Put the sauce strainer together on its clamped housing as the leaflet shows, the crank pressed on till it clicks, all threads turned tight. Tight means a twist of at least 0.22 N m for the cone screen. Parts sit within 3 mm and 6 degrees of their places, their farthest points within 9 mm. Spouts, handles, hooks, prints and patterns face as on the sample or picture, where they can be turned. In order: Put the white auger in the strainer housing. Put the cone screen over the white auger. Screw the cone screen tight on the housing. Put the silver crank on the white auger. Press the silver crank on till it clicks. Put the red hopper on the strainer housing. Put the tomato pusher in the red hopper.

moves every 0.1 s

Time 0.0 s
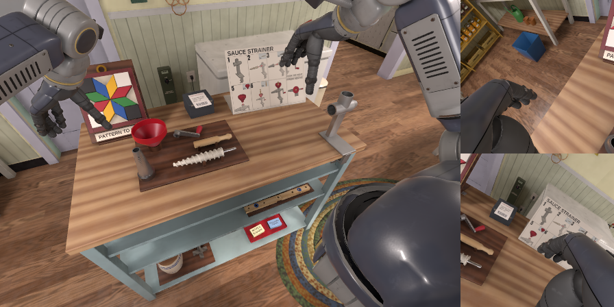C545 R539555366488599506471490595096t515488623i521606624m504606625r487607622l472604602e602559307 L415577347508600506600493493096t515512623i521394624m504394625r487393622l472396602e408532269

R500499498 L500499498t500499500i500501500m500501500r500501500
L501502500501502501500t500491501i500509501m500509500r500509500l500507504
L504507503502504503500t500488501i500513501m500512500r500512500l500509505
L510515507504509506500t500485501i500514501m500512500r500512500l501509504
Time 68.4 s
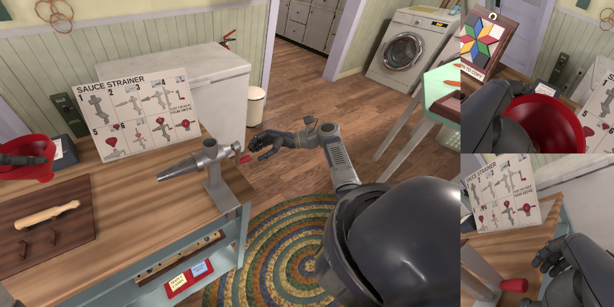C545 R524630379422547458453500588044t515517624i521576625m504576625r488577622l472579609e577617303 L387584333524562575595498470096t516520619i522388621m504387622r487395622l472396602e419620253

L557489515502507499500
L557490515501507499500
L557490515501507500500t498491502i498518505r501503501
L558491516502507500500
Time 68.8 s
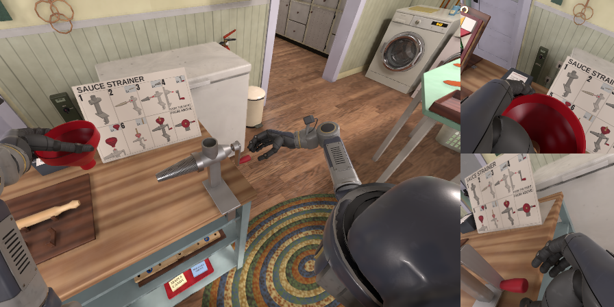C545 R524630379422547458453500588044t515517624i521576625m504576625r488577622l472579609e577617303 L412579339532560573592498461096t516520619i522388621m504388622r487395622l472396602e425619258

L558491516502507499500e511497510
L558491515502507499500e511495512
L558492515502507499500e514494513
L559493516502507499500e516494513
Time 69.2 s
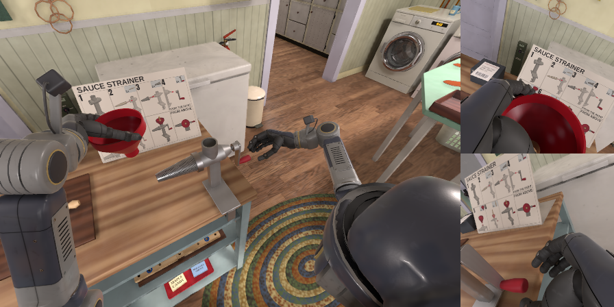C545 R524630379422547458453500588044t515517624i521576625m504576625r488577622l472579609e577617303 L439575345541557571587499451096t516520619i522388621m504388622r487395622l472396602e431617264

L558493516502507499500e516493513
L557495515501507499500
L556496515501507499500
L556498515502507499500
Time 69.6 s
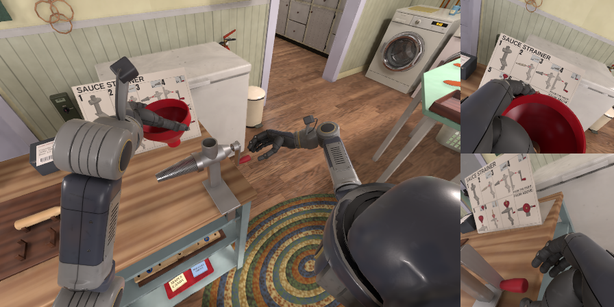C545 R524630379422547458453500588044t515517624i521576625m504576625r488577622l472579609e577617303 L465572351549555568582499442096t516520619i522388621m504388622r487395622l472396602e439613270

L552500514502506500500
L545503512502505500500
L534505509501504499500
L521506506
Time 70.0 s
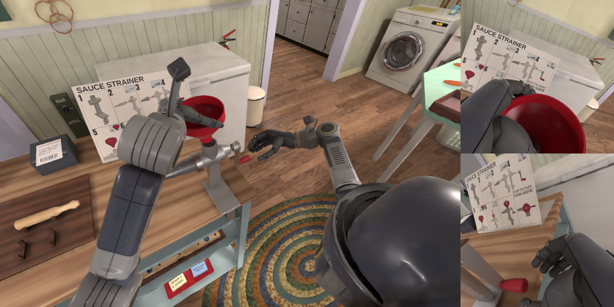C545 R524630379422547458453500588044t515517624i521576625m504576625r488577622l472579609e577617303 L483573355554553566578499437096t516520619i522388621m504388622r487395622l472396602e447612272

L510504504500501500500t499490502i498518505r500504501
L504503503
hold
hold
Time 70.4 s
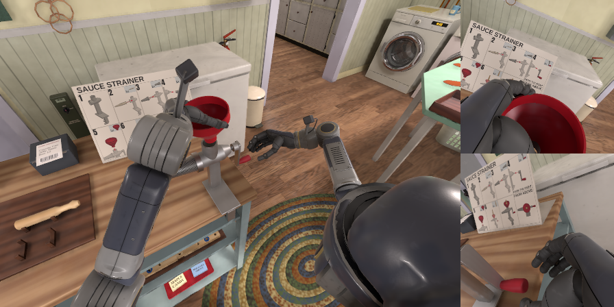C545 R524630379422547458453500588044t515517624i521576625m504576625r488577622l472579609e577617303 L484574355554553565577500436096t516520618i522388621m504388622r487396622l472396602e448612272

L499504500502500500500
L498506499503500499500
L498507499503500499500
L498508499503500500500
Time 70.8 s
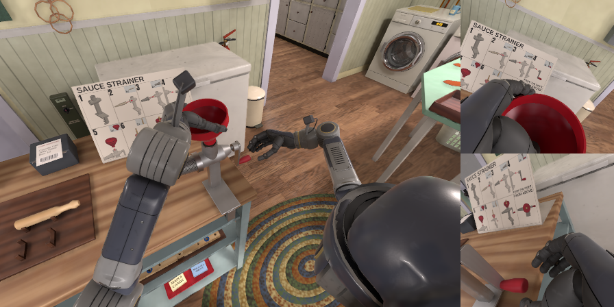C545 R524630379422547458453500588044t515517624i521576625m504576625r488577622l472579609e577617303 L484576354554550567577502436096t516520618i522388621m504388622r487396623l472396602e447615270

L498506499502500500500e493508492
L497505498
L498504499498500501500
L500503501497500502500
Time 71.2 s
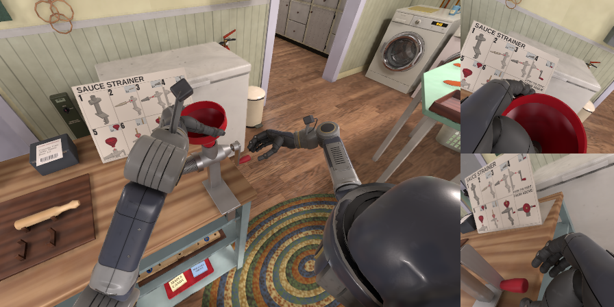C545 R524630379422547458453500588044t515517624i521576625m504576625r488577622l472579609e577617303 L482577353554550567577503436096t517520618i522388621m504388622r487396623l472396602e445616268

L503503505495500504500
L505504507494500505500
L506504508494500505500t496490502i498519505
L505504508494500504500
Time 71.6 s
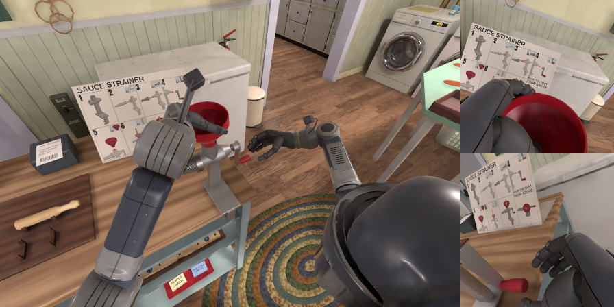C545 R524630379422547458453500588044t515517624i521576625m504576625r488577622l472579609e577617303 L484578355550559563577503436096t518520618i522389621m504388622r487396623l472396602e447612272

L505505507494500504500
L505506507495500503500
L504507506497500502500
L503509504498500501500t495490503i497518505m501506501
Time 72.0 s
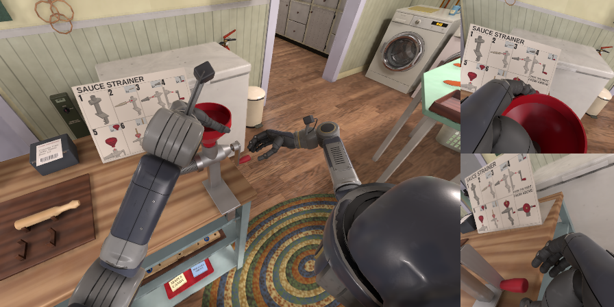C545 R524630379422547458453500588044t515517624i521576625m504576625r488577622l472579609e577617304 L485579357548564560577503436096t518521618i523389621m505388622r487397623l472396602e448609275

hold
hold
hold
L501510503t494487503i497521505m501507501r501502500
L501513503t493486504i497523506m501508502
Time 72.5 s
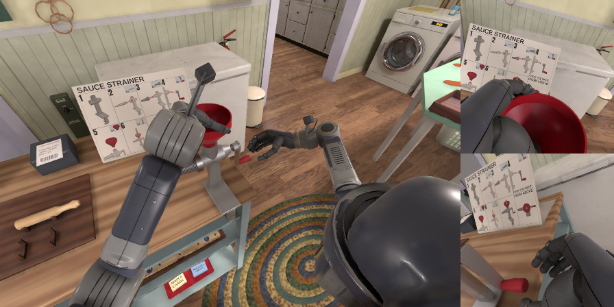C545 R524630380422547458453500588044t515517624i521576625m504576625r488577622l472579609e577617304 L486579357548564560577503436096t518521619i523388621m505388622r487397623l472396602e448609275

L501516503r501503501
L501518503t492485504
L501518503
L501516503i496524506
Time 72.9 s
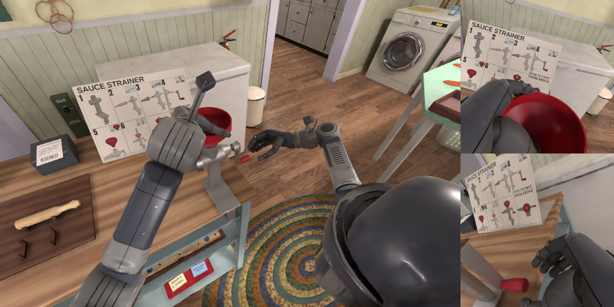C545 R524630380422547458453500588044t515517624i521576625m504576625r488577622l472579609e577617304 L486583357548564560577503436096t519520620i523388621m505388622r488396623l472396602e448611273

L501514504
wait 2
L501510503i496523506r501504501
L501508503
L501506503499500500500
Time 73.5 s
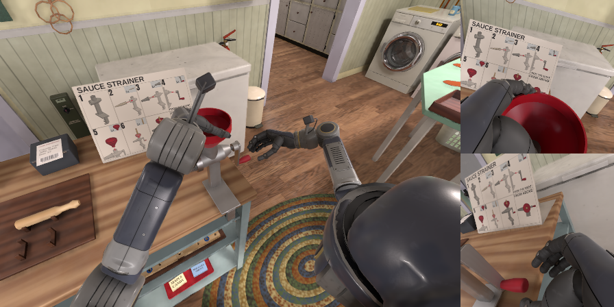C545 R524630380422547458453500588044t515517624i521576625m504576625r488577622l472579609e577617304 L486583357548564560577503436096t519520620i523387621m505387622r488396623l472396602e448611273

L500504502500500500500t491486503i496525506
L500503502
L500502502500500500500t495489502i497519505m501507501r501503501
Lt498496501i499506502m501502500r501501500
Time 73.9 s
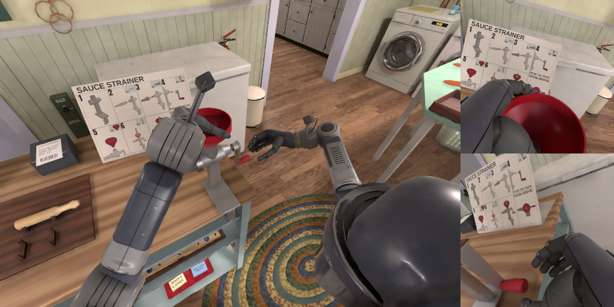C545 R524630379422547458453500588044t515517624i521576625m504576625r488577622l472579609e577617303 L486582357548564560577502436096t517520619i523387621m505387622r487396623l472396602e448611273

Lt501501500i500499500m500499500r500499500l500499499
Lt501502499i500498499m500498499r500498499l500498498
Lt500503498i500498498m500497498r500497498l500496497
Lt500504497i500497497m500496497r500496497l500495497
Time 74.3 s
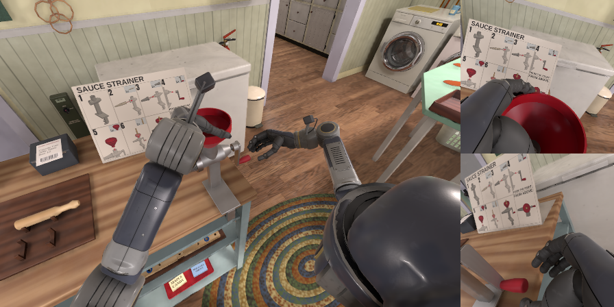C545 R524630379422547458453500588044t515517624i521576625m504576625r488577622l472579609e577617303 L486583357548564560577503436096t519523618i523385619m505385621r487394622l472394601e448611273

Lt500509493i499489490m500489491r501486491l499488491
Lt496513487i498487490m500489491r500483489l499487489
Lt495510487i498491492m500491492l499490491
Lt494504491i499497497r500490493l499495494
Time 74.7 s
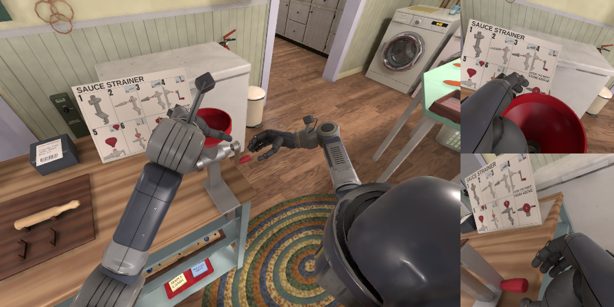C545 R524630379422547458453500588044t515517624i521576625m504576625r488577622l472579609e577617303 L486583357548564560577503436096t515536605i521372609m505372610r487376610l471380589e448612273

L500501501t496501495i500499499m499498498r500494495l499496495
L499498501t498501497
L497494500t500502497r500498498
R500502502 L495486497t502503497
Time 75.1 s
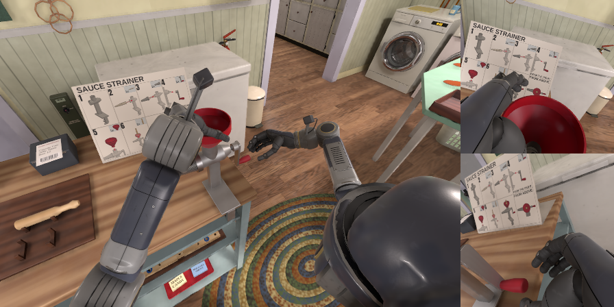C545 R523630379422547458453500588044t515517624i521576625m504576625r488577622l472579609e577617303 L485580356548564560577502436096t510534606i522371608m504371609r487371606l470378588e448611273

L493478495500501501500t504502499
L487475494497501505500t504501501
L478476494493501508500
L467485495489502512500e482475515
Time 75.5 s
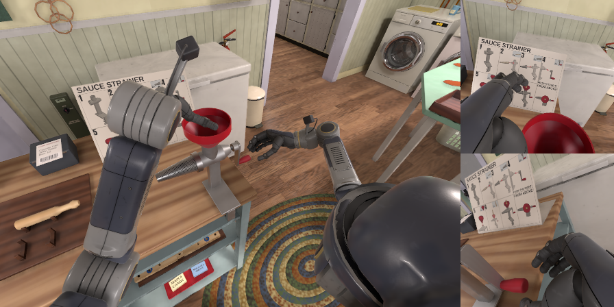C545 R523630379422547458453500588044t515517624i521576625m504576625r488577622l472579609e577617303 L476569352543572555575505435096t514535607i522371608m504371609r488371606l470378587e446603279

L459496497487503516500e476478511
L454507497485503518500e473484505
L451516497484503519500
L451521497484503520500
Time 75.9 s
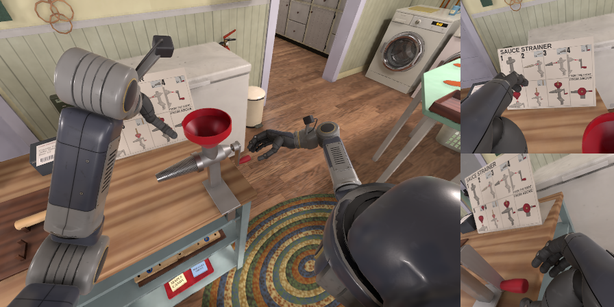C545 R524630379422547458453500588044t515517624i521576625m504576625r488577622l472579609e577617303 L457573350525589537571509430096t515535607i522371608m504371609r488371606l470378587e435595282

L452525497483503520500
L452527497483503519500
L453528496483503519500
L454531496483503520500
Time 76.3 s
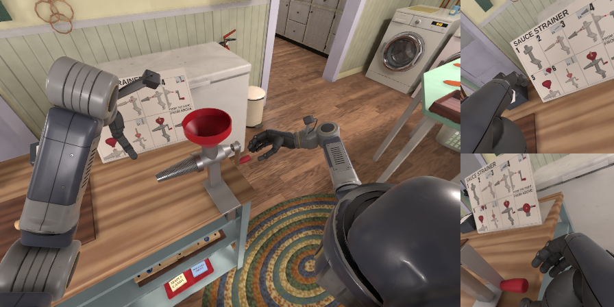C545 R524630379422547458453500588044t515517624i521576625m504576625r488577622l472579609e577617303 L432586346494599509563511423096t515535607i522371608m504371609r488371606l470378587e424595279

L455533497484503520500
L456534497484504520500
L456536496483504520500e477507483
L457539496483503520500
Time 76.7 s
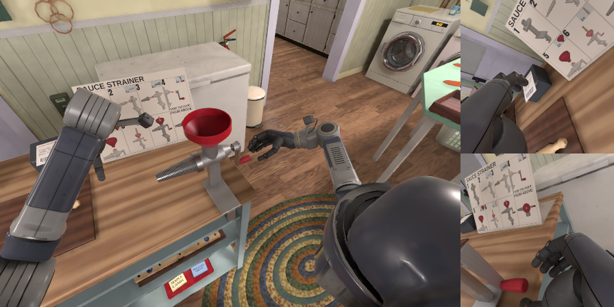C545 R524630379422547458453500588044t515517624i521576625m504576625r488577622l472579609e577617303 L410601343463592485556509417096t515535607i522371608m504371609r488371606l470378587e415597273

L458541496484503520500
L460543495484504520500
L463545494483504520500
L469543495485503519500
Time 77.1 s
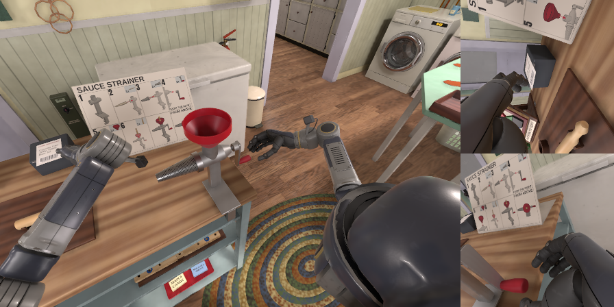C545 R524630379422547458453500588044t515517624i521576625m504576625r488577622l472579609e577617303 L392619339436570466549503413096t515535607i522371608m504371609r488371606l470378587e410602266

L475539496488502516500
L483530497491502511500
L490519498494502507500e496504493
L496509500
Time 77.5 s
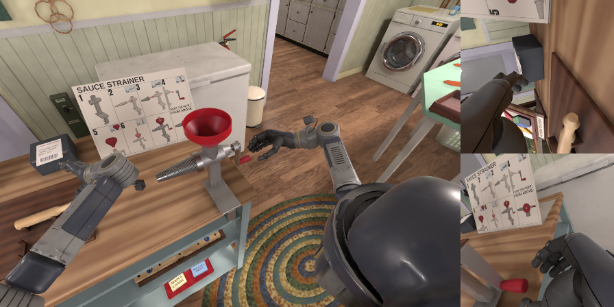C545 R524630379422547458453500588044t515517624i521576625m504576625r488577622l472579609e577617303 L384629337426554461547500412096t515535607i522371608m504371609r488371606l470378587e410606262

hold
L501502502500500500500
hold
Lt500499500
Lt501497502i500503503m500501501r500502501
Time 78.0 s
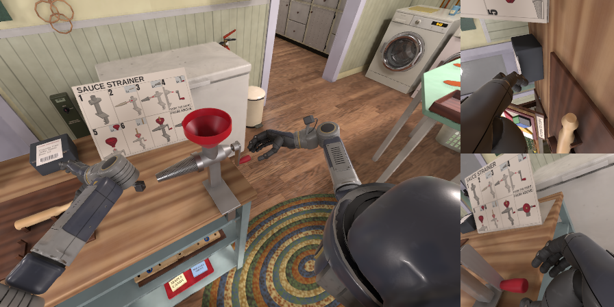C545 R524630379422547458453500588044t515517624i521576625m504576625r488577622l472579609e577617303 L384630337426554461547500412096t515535607i522371608m504371609r488371606l470378587e409606262

Lt501492508i501510509m501507506r499519508l500505505
Lt502485512i502515512m502514511r500566501l503539518
Lt498481513i502521513m502518513r502579475l507572502
Lt500485508i501514508m502516510r503560452l508571467
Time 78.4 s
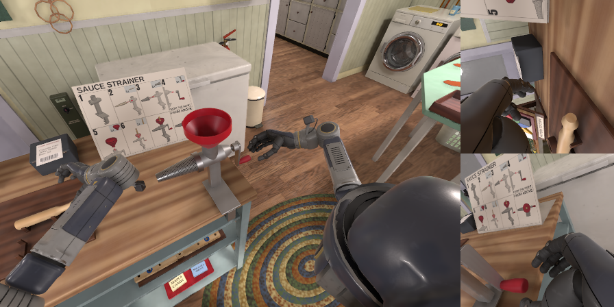C545 R524630379422547458453500588044t515517624i521576625m504576625r488577622l472579609e577617303 L384630337426554461547500412096t515521619i523387621m505384620r487436606l474422606e409606262

Lr502524462l504540457
Lt501497501r501505483l502509471
Ll501501493
L500502501t499491501i500504501m500504500r500500498l501499496
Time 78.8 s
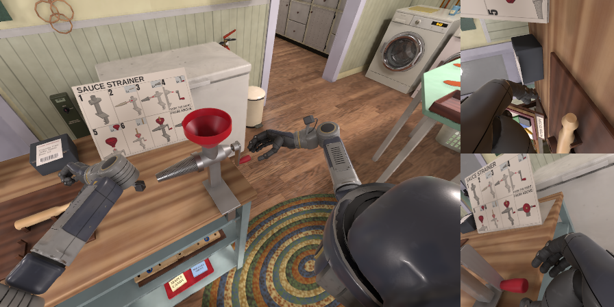C545 R524630379422547458453500588044t515517624i521576625m504576625r488577622l472579609e577617303 L384630337426554461547500412096t516512623i524394624m507394625r490460568l479462562e409606262

L498506500t499483502i500512501m500512500
L495510499499499500500t500484501i500513501m500512500r500500499
L492516497499499501500t500487500i500511500m500512500l500500499
L490520496t500488500i500511500m500512500
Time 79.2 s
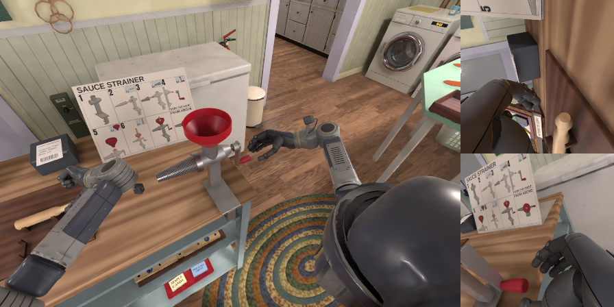C545 R524630379422547458453500588044t515517624i521576625m504576625r488577622l472579609e577617303 L382634336426554460547500412071t515494624i523408626m507407625r490460566l479461560e409607261

L489520496t500487500i500511500m500512500
L491517497t500487500i500511500m500512500
L494512498t500490500i500511500m500512500
L496508499t500491500i500512500m500512500
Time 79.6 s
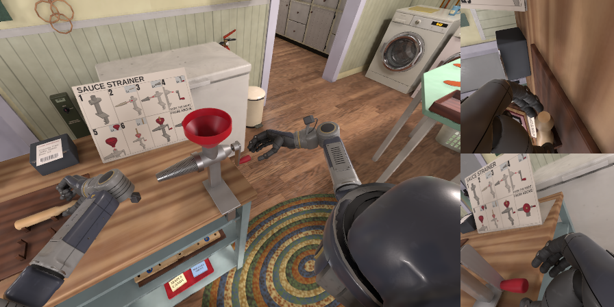C545 R524630379422547458453500588044t515517624i521576625m504576625r488577622l472579609e577617303 L378641334426553460547500412041t515479624i523423626m507423625r490460566l479461560e409610258

Lt500491500i500513500m500512500
L500502501t500490500i500513500m500512500
L500502501t500490500i500512500m500513500
Lt500497499i500503499m500502499r500500499
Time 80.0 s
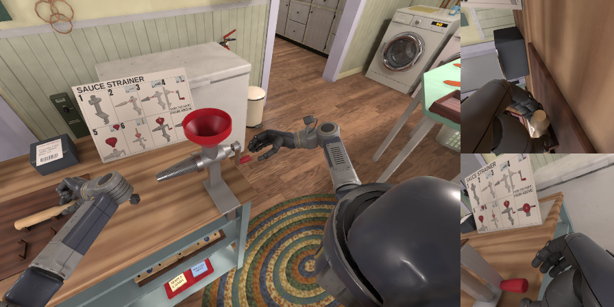C545 R524630379422547458453500588044t515517624i521576625m504576625r488577622l472579609e577617303 L378641334426553460547500412015t515468625i524439626m507438626r490460566l479461560e409610257

L500501502t501490497i499506498m499505498r500500498l500500498
Lt502481493i499508497m499508496r500500497l501500497
Lt502484495m500508497r500500498l501500498
Lt500496499i500502499m500502499r500500501l500500501
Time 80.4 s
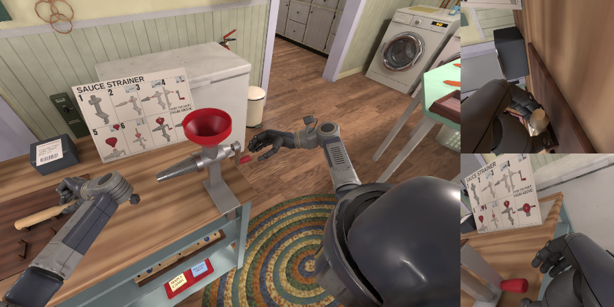C545 R524630379422547458453500588044t515517624i521576625m504576625r488577622l472579609e577617303 L378641334426553460547500412011t515466624i524441625m506439625r490460564l479461557e409610257

Lt500503500i500498500m500498500
Lt500504500i500497500m500497500r500500502
Lt500505500i499496500m500496500l500500501
Li500496500m500496500
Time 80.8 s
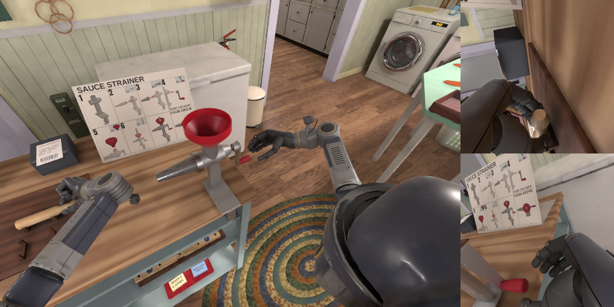C545 R524630379422547458453500588044t515517624i521576625m504576625r488577622l472579609e577617303 L378641334426553460547500412018t515470624i524437625m506436625r490460566l478461559e409610257

Li500496500
hold
Lt500501500
hold
L500500501
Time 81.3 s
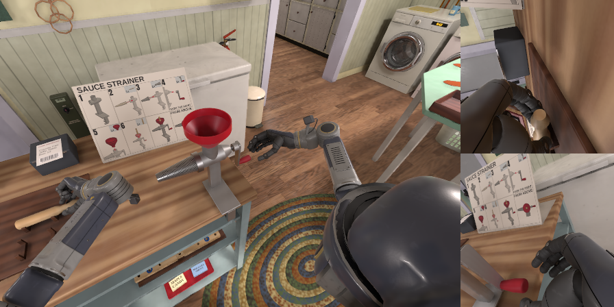C545 R524630379422547458453500588044t515517624i521576625m504576625r488577622l472579609e577617303 L378641334426553460547500412024t515472624i524434625m506433625r490460566l478461559e409610257

hold
L500500502
L500500502t500497500i500504500m500504500
Lt500493500i500508500m500507500
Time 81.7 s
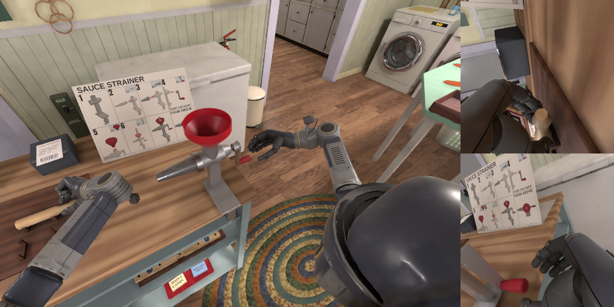C545 R524630379422547458453500588044t515517624i521576625m504576625r488577622l472579609e577617303 L378641334426553460547500412023t515472624i524434625m506434625r490460566l478461559e409610257

Lt500495499i499502499m500502499
Lt500499500i500502500m500502500
Lt500502500i499500500m500504500
Li500499501m500504501
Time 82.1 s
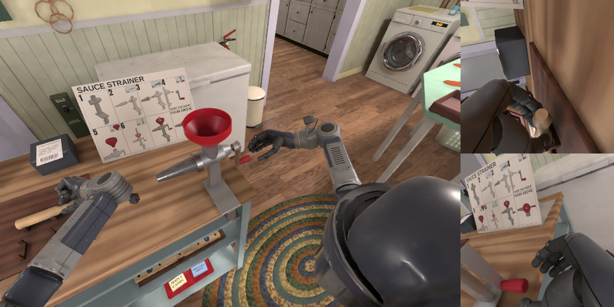C545 R524630379422547458453500588044t515517624i521576625m504576625r488577622l472579609e577617303 L378641334426553460547500412015t515469624i524438625m506439625r490460566l478461559e409610257

Lt500501500i500501500m500502500
Lt501491498i500505499m500502499r500500499l501500499
Lt502483495i499509497m500505496r500500497l501500497
Lt501490498i499505499m500503498
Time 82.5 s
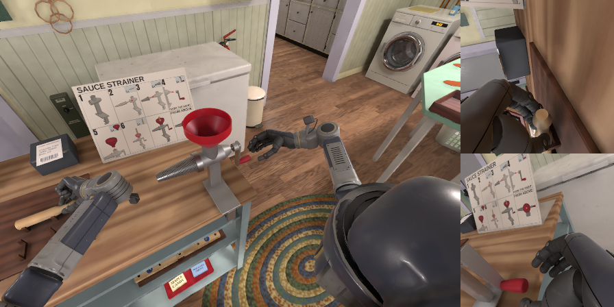C545 R524630379422547458453500588044t515517624i521576625m504576625r488577622l472579609e577617303 L378641334426553460547500412012t515467624i524439625m506441625r490460565l479461558e409610257

Lt501490497i499506498m500505498r500500497l501500497
Lt501488497i499507498m499506498r500500497
Lt501487496i499508497l501499498
Lt501485495i499509497m499507497r500500497l500500498
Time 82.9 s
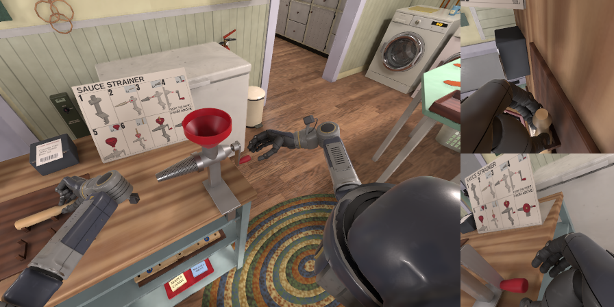C545 R524630379422547458453500588044t515517624i521576625m504576625r488577622l472579609e577617303 L378641334425553460547500412011t515466624i524439625m506441625r490460561l479460555e409610257

Lt502485495m500508497l500500498
Lt502484495i498509497r500499497l500500498
L501497501l500499498
L501491501i498510497m500509496
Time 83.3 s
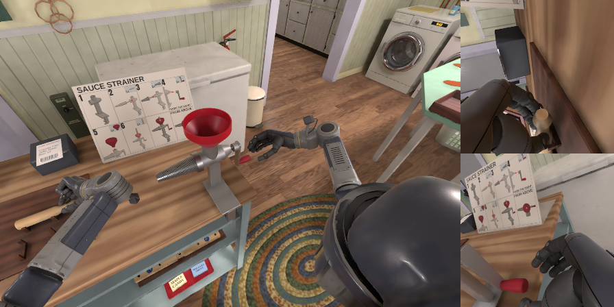C545 R524630379422547458453500588044t515517624i521576625m504576625r488577622l472579609e577617303 L378641334425553460547500412011t515466624i524440625m506441625r490460558l479460553e409610257

L500481502t503483495r500499499l500499499
L501473502499499499500t503483494l500499499
L505465503499500497500t503482494r499499499e491487505
L510459504499501495500t502481493i498511496r499499499e490484507
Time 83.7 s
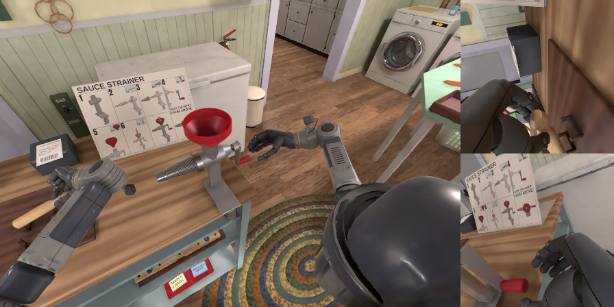C545 R524630379422547458453500588044t515517624i521576625m504576625r488577622l472579609e577617303 L379628334427555460547498412010t515466624i524440626m507443625r490458557l478459551e406606259

L517455506499501492500t502479492i498512495m499509495e494482512
L524454508499501489500r500499499e499479517
L530454509499502488500
L534456510499503487500
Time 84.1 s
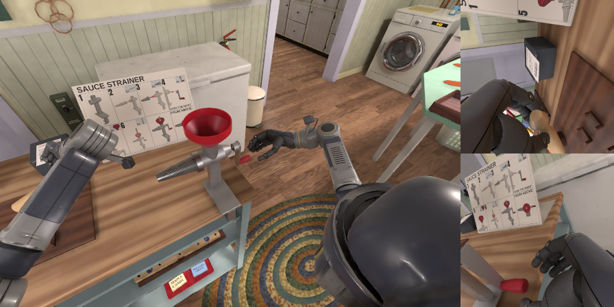C545 R524629379422547458453500588044t515517624i521576625m504576625r488577622l472579609e577617303 L389608336435565461544491411010t515466624i525440625m507443624r490457556l478459551e406596267

L537458511499504486500
L539458511500505486500
L540459511500505485500
L541460511500506484500e514470519
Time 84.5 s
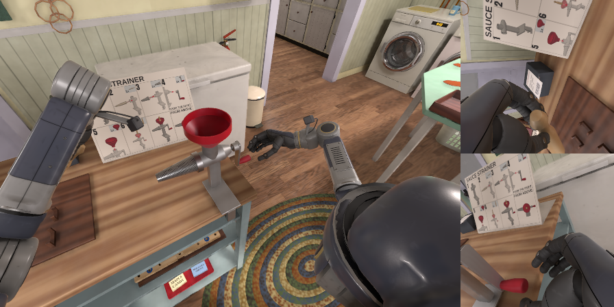C545 R524630379422547458453500588044t515517624i521576625m504576625r488577622l472579609e577617303 L407589340449578465534481408010t515466624i525440625m507443624r490457556l478459551e413584278

L542462512501507484500e506462514
L542463512502508484500e502458510
L542464512502508484500e509466509
L543465512502509483500e517471511
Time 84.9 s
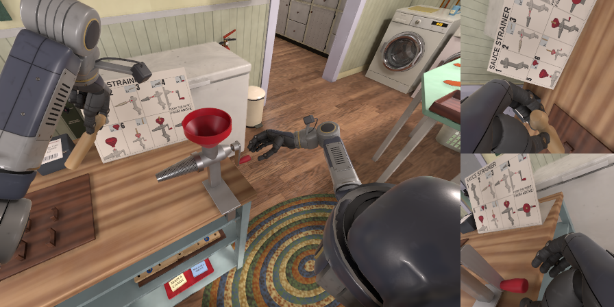C545 R524629379422547458453500588044t515517624i521576625m504576625r488577622l472579609e577617303 L426572345466590472517477404010t515466624i525440625m507443624r490457556l478459551e418567284

L544466512501510483500t503479492i497512496m499508496
L544467513502510483500
L545469513503511483500
L545471513503512483500
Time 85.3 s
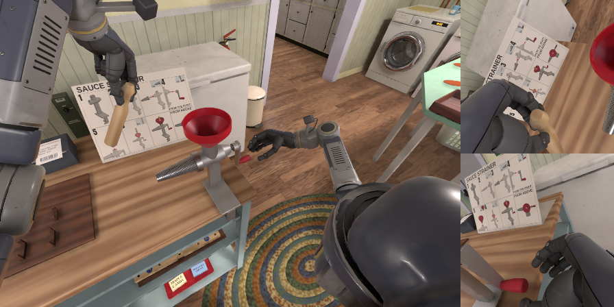C545 R524629379422547458453500588044t515517624i521576625m504576625r488577622l472579609e577617303 L447557350486597479495478403010t515466624i524440625m506443624r490457556l478459551e429555288

L546473513503513482500
L547475514503513482500
L548480514503514482500
L548487514503514482500
